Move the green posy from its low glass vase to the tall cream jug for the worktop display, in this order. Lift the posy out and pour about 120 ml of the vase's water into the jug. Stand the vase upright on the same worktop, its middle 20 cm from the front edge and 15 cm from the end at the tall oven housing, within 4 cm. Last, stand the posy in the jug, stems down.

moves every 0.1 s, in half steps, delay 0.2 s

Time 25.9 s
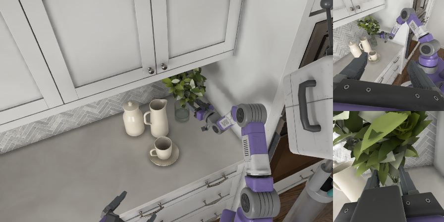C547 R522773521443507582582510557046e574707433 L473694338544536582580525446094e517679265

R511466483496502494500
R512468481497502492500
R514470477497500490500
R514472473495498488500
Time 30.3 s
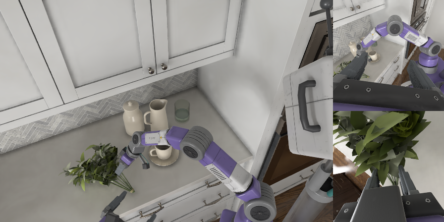C547 R432795428448584487539537584046e516709399 L473694338544536582580525446094e517679265

hold
hold
hold
R502502500500500498533
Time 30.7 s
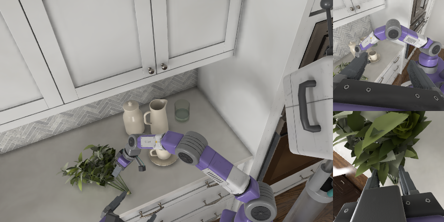C547 R429797427449585488541537583046e514711398 L473694338544536582580525446094e517679265

hold
hold
R500500500
hold
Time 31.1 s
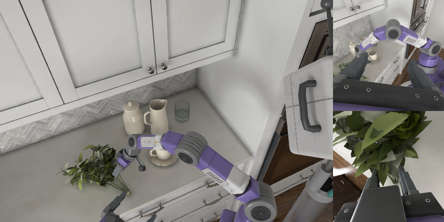C547 R430797427449585487541537583046e514711398 L473694338544536582580525446094e517679265

hold
hold
hold
R502498500
